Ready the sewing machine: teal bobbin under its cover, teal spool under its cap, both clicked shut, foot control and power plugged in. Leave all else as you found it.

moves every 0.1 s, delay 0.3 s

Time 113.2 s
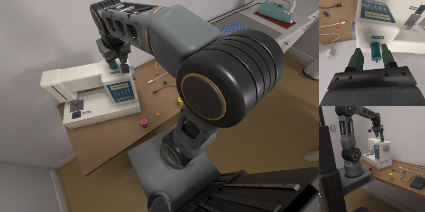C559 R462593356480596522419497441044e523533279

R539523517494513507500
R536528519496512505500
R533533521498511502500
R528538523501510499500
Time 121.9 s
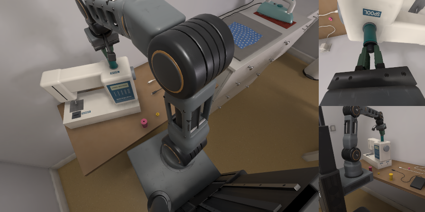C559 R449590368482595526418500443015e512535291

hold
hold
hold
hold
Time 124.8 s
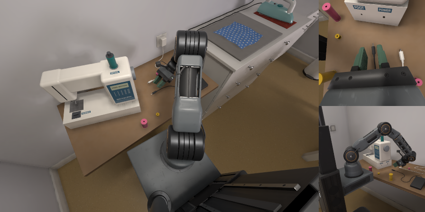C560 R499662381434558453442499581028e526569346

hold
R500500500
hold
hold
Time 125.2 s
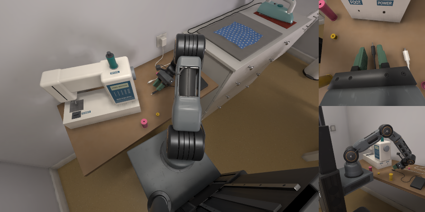C560 R498666380433557453443500582028e526573348

hold
R495508497
R491516494500500500472
R492518494
R496515496
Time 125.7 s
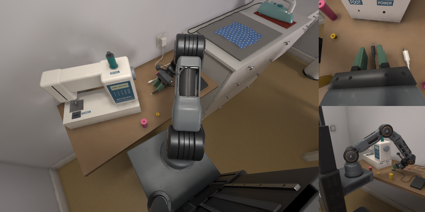C560 R497666380433557453443500582028e526573348

hold
R499503500
hold
hold
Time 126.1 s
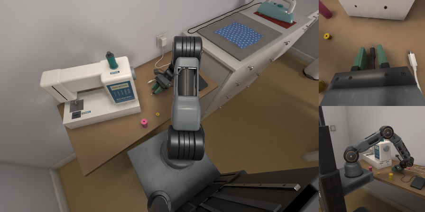C560 R495673378433557453442500582028e525577350

hold
R499490498
R498480495501502500500
R495477486500507500500
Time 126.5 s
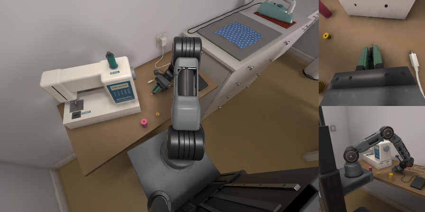C559 R495673378433557453442500582012e525577350

R491482477500511500500
R489487472500514500500
R488492470499515500500
R489495471499514500500
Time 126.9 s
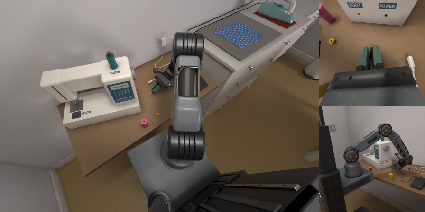C560 R494667375431558456446500584012e525570346

R489495473500513500500
R489497480500509500500
R490500489500504500500
R493502497
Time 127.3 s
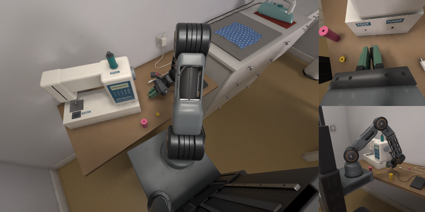C560 R488663363423558471465500594012e524559338

R496501499
hold
hold
R501500500500501500500
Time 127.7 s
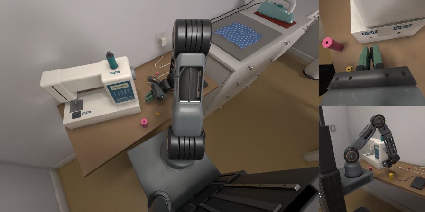C560 R484662357421558478473500596012e523556335

hold
hold
hold
R495503499499500500500
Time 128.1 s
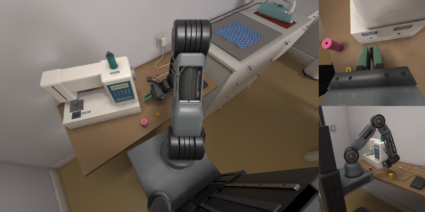C560 R484662357421558478473500596012e522556335

R492506497498501500500
R491506497
R493504498499501500500
R494502498
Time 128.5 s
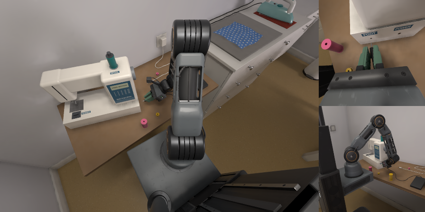C560 R483663357421558478474501597012e522556335

R494501498
R494500498
R494500499
R496500499
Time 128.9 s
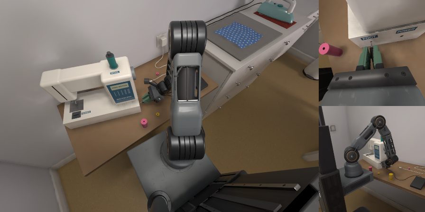C560 R480665356421557478475502597012e520557336

hold
hold
R495500498
R491500497
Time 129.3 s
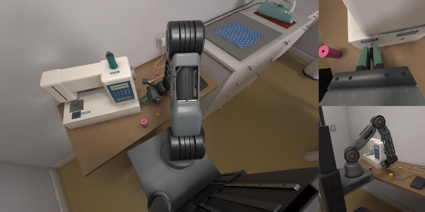C560 R478665355421558478475502597012e519557336

R488499497
R488499497
R486500496
R486500496
R486500496
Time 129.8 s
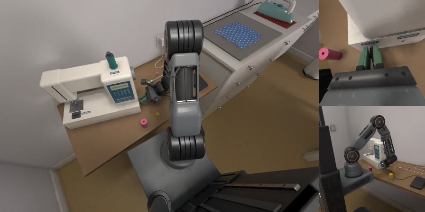C560 R476665355421558479475502597012e517557335

hold
hold
R493499498
R498499499499500503515
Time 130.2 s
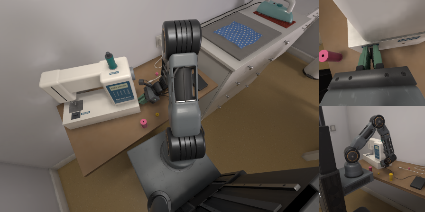C560 R474665354422559479475502597012e515556335

R499499499
R499499499
R499499499
hold
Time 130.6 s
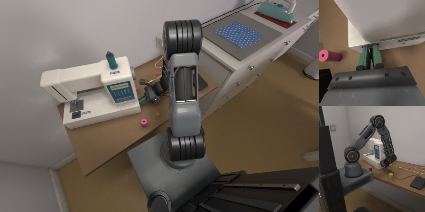C560 R475665354422558478475502597012e517556335

R499500500
hold
hold
R507491505500500499500
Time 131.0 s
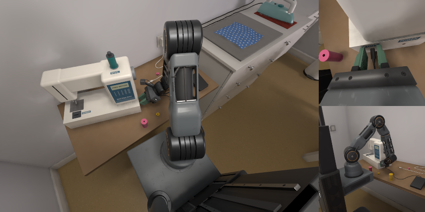C560 R475665354421557478475502597027e517557336

R514483511499498497500
R516485521498494493500
R514493530497490489500
R513498535496489487500
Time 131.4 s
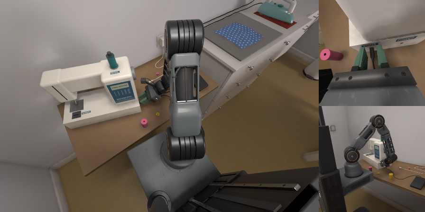C560 R477662356421558478474503597027e518556335

R512500536496488487500
R512501538497488488500
R512502540497488490500
R512502544499490497500
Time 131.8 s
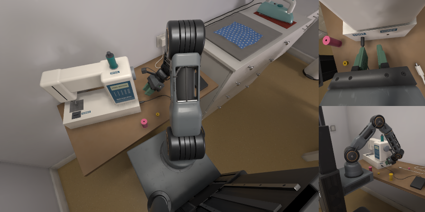C559 R483659369435568465463512592027e519556335

R511502546501492504500
R510501542502494511500
R507501536502496516500
R503505532503498518500
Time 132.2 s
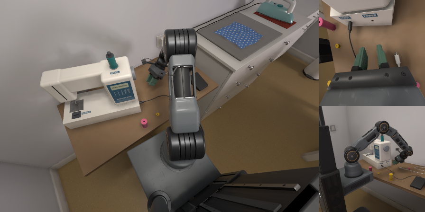C560 R488660384449572453451520585027e517567344

R500510526503499516500
R497513514502500510500
R495513503
R496509499
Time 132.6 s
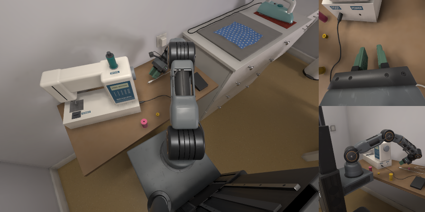C560 R491661401437561452442505581027e521583353

R498504499500500501500
R500501500
hold
hold
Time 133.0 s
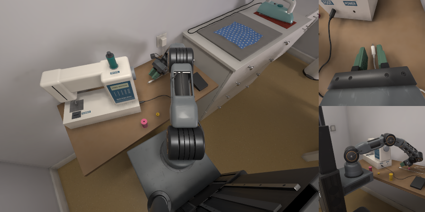C560 R490666403434558452442500581027e522591356

R495508497
R491517494501501500474
R492519494
R497514497
R499507499
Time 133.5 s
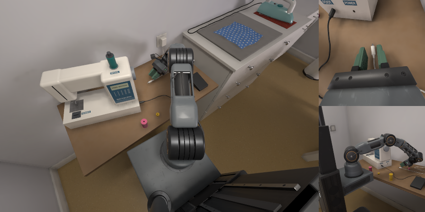C560 R490666403433557452442500581027e522592356

hold
hold
hold
hold
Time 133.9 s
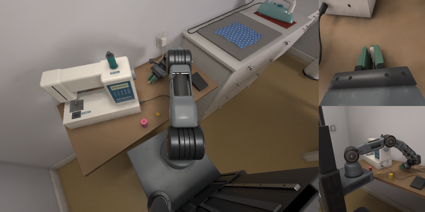C559 R487673401433557453443499582013e521594357

R499489498500501499500
R498478493500503499500
R495476482500507500500
R492483472500511501500
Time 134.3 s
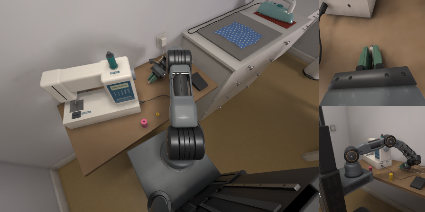C560 R487673401433557453443500582012e521594356

R491489467500514500500
R491493466500514500500
R491495465500514500500
R491495467499514500500
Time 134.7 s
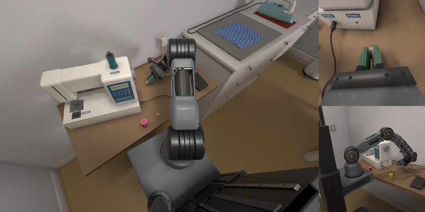C560 R485664392427558462453499588012e521579351

R490497476499510500500
R490501486500504500500
R493502494500501500500
R497501497
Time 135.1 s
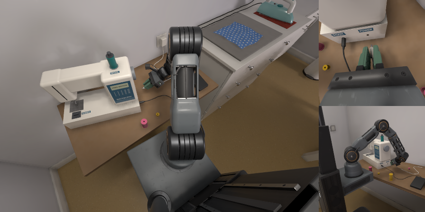C559 R481662380422558477471499596012e520564342

hold
hold
hold
hold
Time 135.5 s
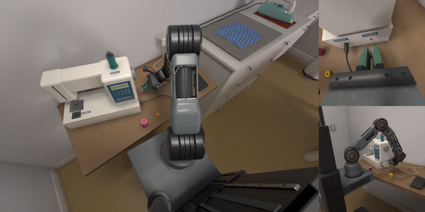C559 R478662376421558480475499597012e519562341

hold
R495503499
R491506498
R490506497
R492503498
R494501498
R495500498
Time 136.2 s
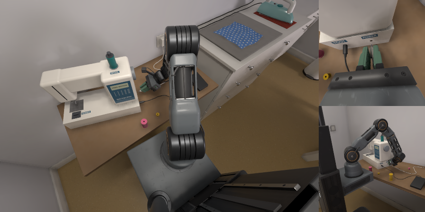C560 R476664375421558479475500597012e518563341

R494500498
R494500498
R496500499
hold
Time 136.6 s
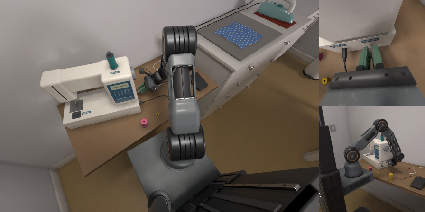C560 R473665375421558480475500597012e516563341

R496500499499500501500
hold
hold
R494500498
R491500497
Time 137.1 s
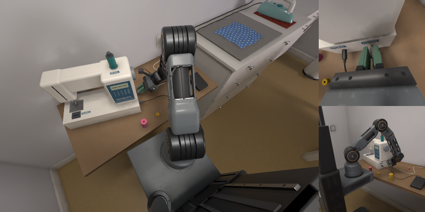C560 R472665374421558479475500597012e515563341

R489499497
R487499496
R485499496
R486500496
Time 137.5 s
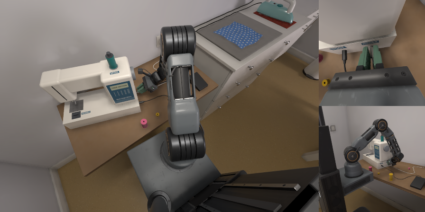C560 R471665374421558480475500597012e514563341

R486499496
hold
hold
R493499498
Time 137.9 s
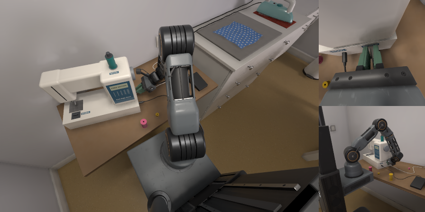C560 R469665374422559480475500597012e513563340

R498499500499500503515
R499499500
R498499500500500502500
R499499500
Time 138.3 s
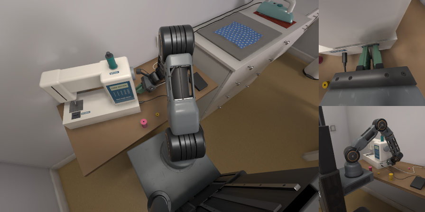C560 R470665374422559480475500597012e513563340

hold
hold
hold
R500500500500501500500
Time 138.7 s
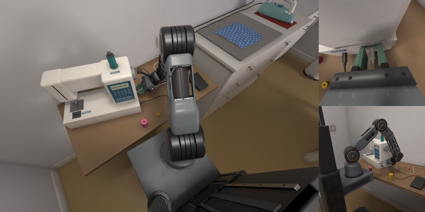C560 R470664374421558479474499597027e514563341

hold
R500500500
R499500500
R500498500
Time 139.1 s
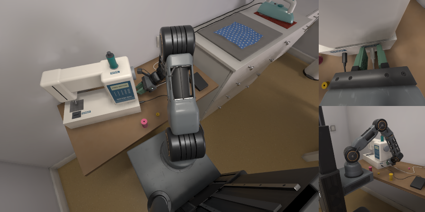C560 R470665374421557480475500597027e514563341

R506489502
R513478504500500500513
R516470504
R516466504500499500525
R514467504
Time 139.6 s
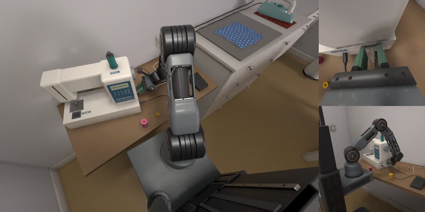C560 R470664374421557480475500597027e515562340

R513468504500500500522
R511469503
R511470503499500500510
R510476503
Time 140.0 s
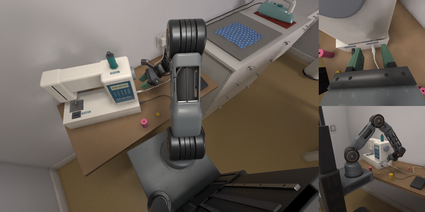C560 R478649376421558480475499597051e519554333

R507482502
R503490501
hold
hold
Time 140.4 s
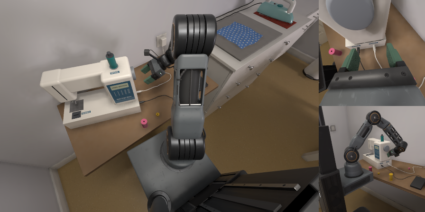C560 R482637377421558480475500597070e522549327

hold
R500500500
hold
hold
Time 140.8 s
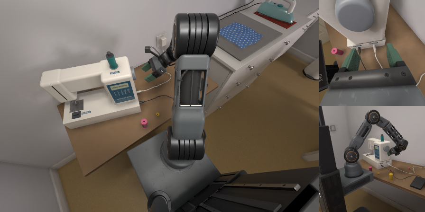C560 R483634377421558479475500597070e522548326

hold
hold
hold
hold
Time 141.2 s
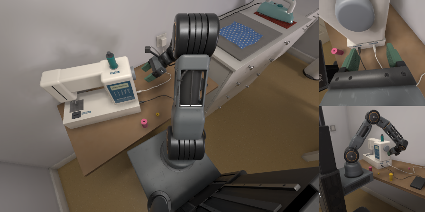C560 R483634378421557479475500597070e522548326

hold
hold
hold
hold
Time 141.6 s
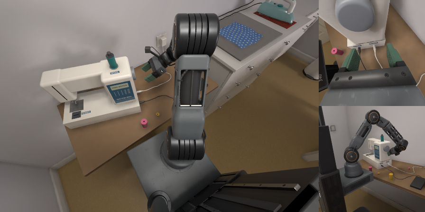C560 R483634378421557479475500597070e522548326

done
